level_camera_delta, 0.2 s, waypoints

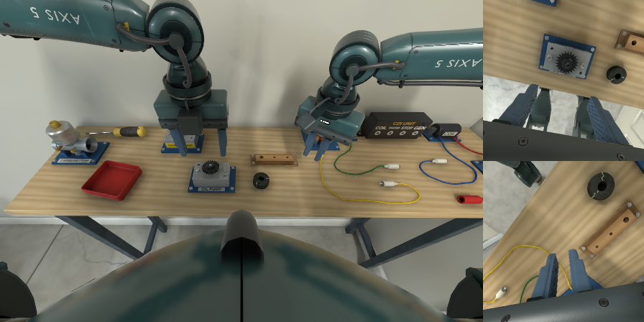R 168 326 300, 0 100 1, -81 0 58, 17. L -79 282 268, 0 100 -1, 100 0 0, 70. Base. Head 0 50. Camera 1335, 0 77 64, 100 0 0

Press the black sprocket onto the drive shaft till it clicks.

done
